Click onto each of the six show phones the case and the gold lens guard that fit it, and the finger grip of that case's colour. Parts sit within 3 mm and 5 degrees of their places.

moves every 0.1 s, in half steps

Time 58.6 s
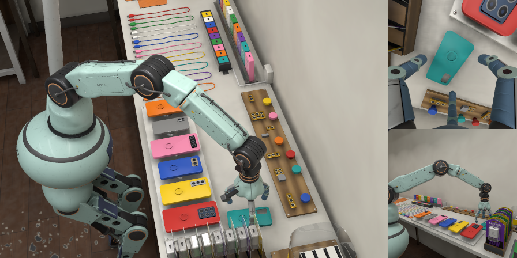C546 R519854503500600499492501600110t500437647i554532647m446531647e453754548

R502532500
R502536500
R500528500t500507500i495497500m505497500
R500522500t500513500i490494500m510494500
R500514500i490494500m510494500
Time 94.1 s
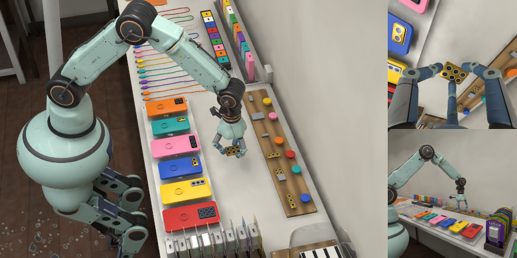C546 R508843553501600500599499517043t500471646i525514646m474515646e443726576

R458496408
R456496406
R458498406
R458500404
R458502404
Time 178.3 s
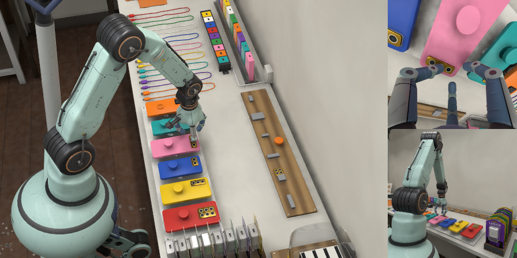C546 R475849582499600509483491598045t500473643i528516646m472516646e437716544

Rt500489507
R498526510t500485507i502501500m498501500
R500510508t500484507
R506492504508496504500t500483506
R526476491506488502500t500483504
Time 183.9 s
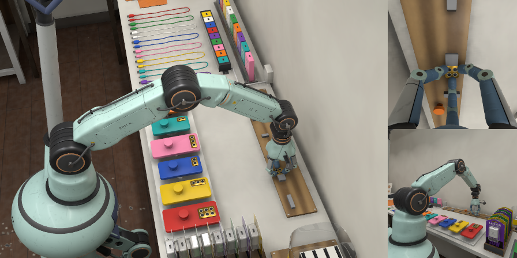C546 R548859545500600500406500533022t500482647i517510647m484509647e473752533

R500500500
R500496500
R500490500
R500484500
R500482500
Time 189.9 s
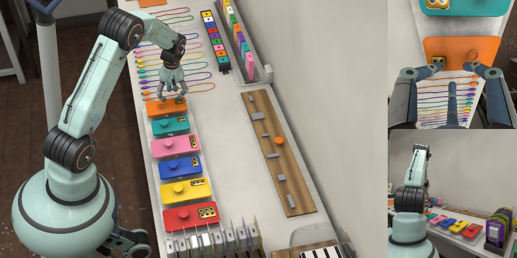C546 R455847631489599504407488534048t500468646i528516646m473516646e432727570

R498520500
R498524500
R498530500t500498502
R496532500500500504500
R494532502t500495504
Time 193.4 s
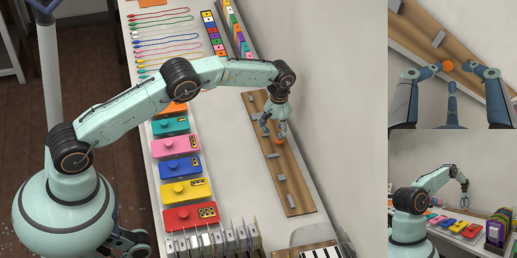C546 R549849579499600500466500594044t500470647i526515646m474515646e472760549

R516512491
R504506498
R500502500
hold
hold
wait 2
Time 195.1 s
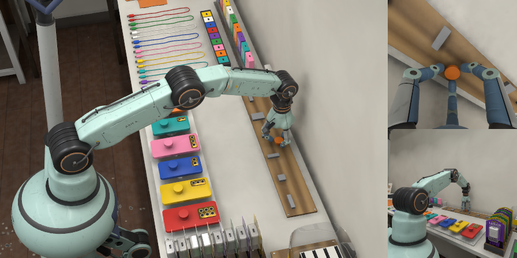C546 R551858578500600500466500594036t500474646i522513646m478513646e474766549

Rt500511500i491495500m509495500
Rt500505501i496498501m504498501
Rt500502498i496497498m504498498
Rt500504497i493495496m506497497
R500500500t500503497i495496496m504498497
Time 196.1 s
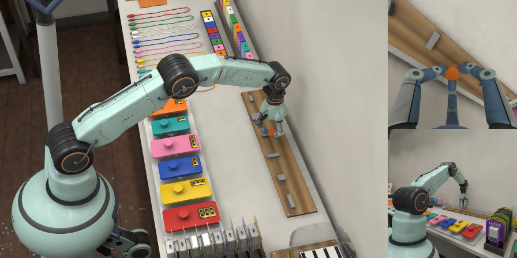C546 R544849581501600500468500595028t500478646i519511646m481511645e470755549

R409472537500508500500
R405478539500506500500
R403480539500506502500t500504499i494496498m504498499
R401484539500508502500t500505499i493495497m505497498
R403486539500508502500m506497498
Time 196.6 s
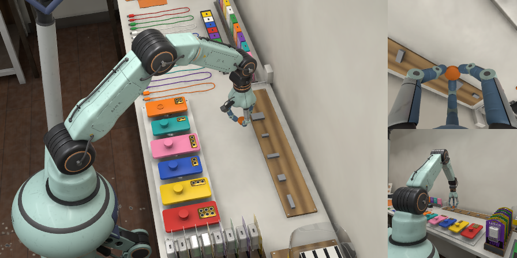C546 R517843592501600500475500597027t500479646i519511646m481511646e455735552

R401488539500506502500t500505498
R403488541500506502500
R403490541500508502500t500503499i496497498m503499499
R403492539500508502500
R403496539500506500500t500504499i495496498m504498499
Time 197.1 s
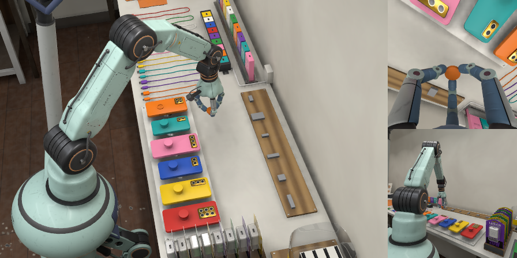C546 R490841604501600500481500598028t500478646i519511646m482511646e442724555

R401498541500506500500t500503499i495497498m503498499
R401498541500508502500
R401500541500508502500
R401502539500506502500t500504498i495496498m504498498
R401504539500506502500m503498498
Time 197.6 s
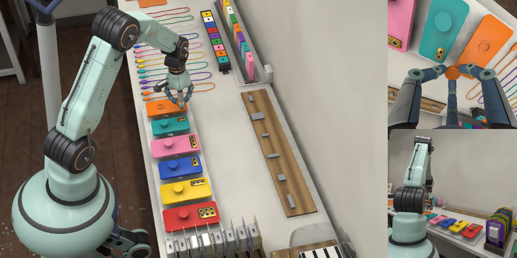C546 R463841615501600500488500599027t500479646i519511646m482510646e431719559

R405508539m504498498
R415512537502504500500m503498499
R437514526i494496497m504498498
R462514515500500502500t500503499i496497498m503498499
R484510507
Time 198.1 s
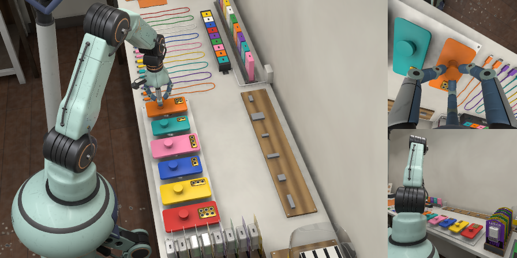C546 R445844622501600500490500599028t500478646i519511646m481510646e424718564

R494506502
hold
R500502500
hold
hold
hold
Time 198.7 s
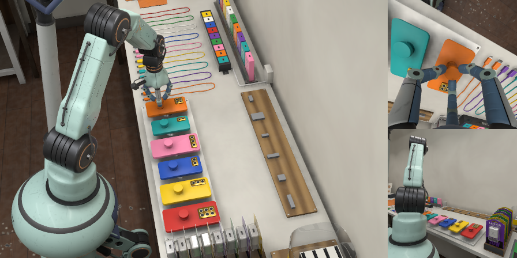C546 R445845622500600500490500599028t500478646i519511646m481510646e424719565

R502506498
R504512496
R502514498
R500512500
R500508500
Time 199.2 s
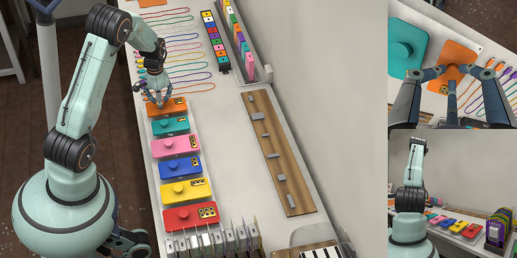C546 R445847622500600500490500599028t500478646i519511646m481510646e425720566

R500506500
R500502500
Rt500503499m502499499
R500500500t500501500i499499500m501500500
Rt500499500i501501500m499501500
Rt500497500i503502500m497502500
Rt500495500i504502500m496502500
hold
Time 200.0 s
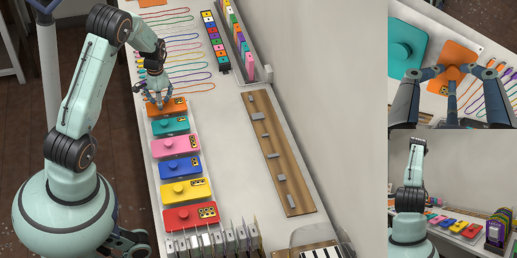C546 R445848622500600500490500599036t500474646i523513646m478512646e425720566

Rt500497500m497502500
Rt500498500i502501500
hold
R500496500i501501501m499501501
R500490500
R500482500
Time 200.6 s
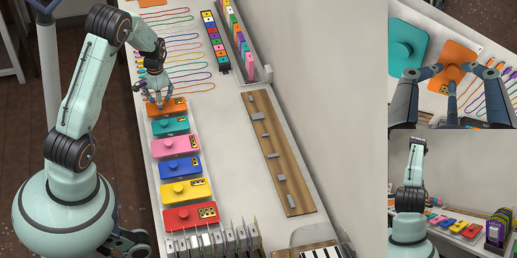C546 R445846622500600500490500599042t500472646i525514647m475514647e425720566

R500478502
R498484514
R497494526
R497500532
R497504532
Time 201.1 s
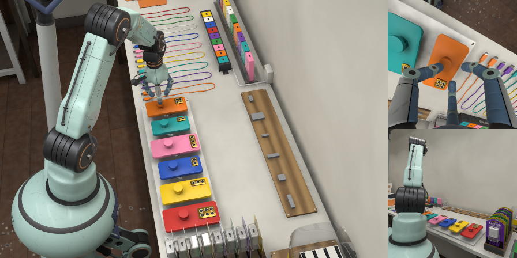C546 R445844627500600500490500599042t500472646i525514647m475514647e424720567

R499510520
R500516506
R500518500
R500526500t500499501
R500530502
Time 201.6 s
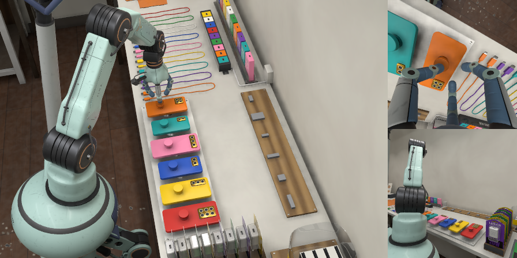C546 R445845629500600499490501599041t500473645i525514647m475514647e424722570

R500534502
Rt500497503
R500532504t500496504
Rt500495505
hold
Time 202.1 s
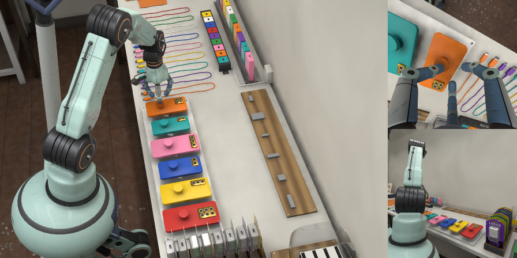C546 R445846628501600497490503599040t500473645i525514647m475514647e425723571

Rt500494505
Rt500494505
R500530504t500491505i502501500m498501500
R500516502t500490505
R502496498t500490505
R509464484t500490504
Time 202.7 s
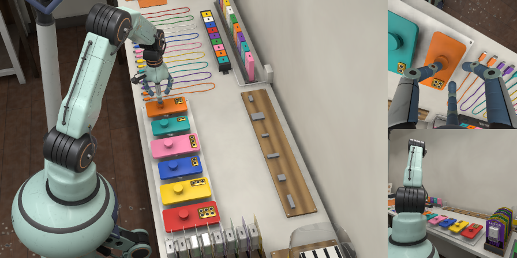C546 R445844628500600498490502599048t500466650i527515647m473515647e424722569

R519432465t500489502i503502500m497502500
R530420447t500490498i511507500m489507500
R538428435t500494497
R542436431t500498497
R542440429
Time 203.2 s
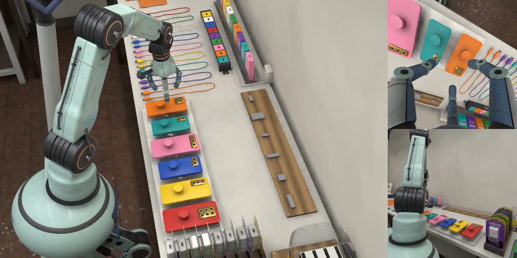C546 R454824613500600501490500599071t500456647i537522647m463522647e422711551

R540446429t500500499
R538454433
R530472447
R521490465
R511500484
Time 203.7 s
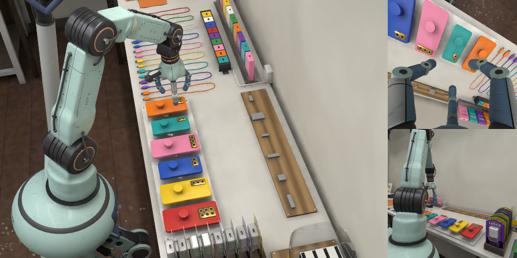C546 R462816598500600500490500599072t500456647i538522647m462522647e419706539

R504500496
hold
hold
hold
hold
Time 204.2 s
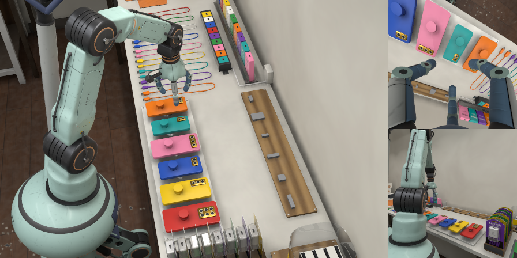C546 R463816598500600500490500599072t500456647i538522647m462522647e419706539

hold
hold
hold
hold
hold
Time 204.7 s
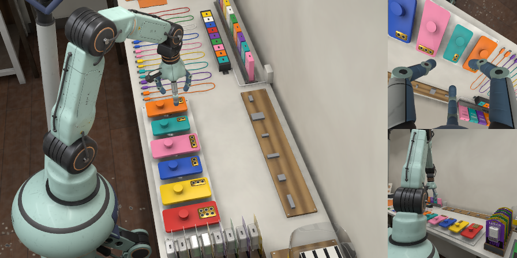C546 R463816598500600500490500599072t500456647i538522647m462522647e419706539

done
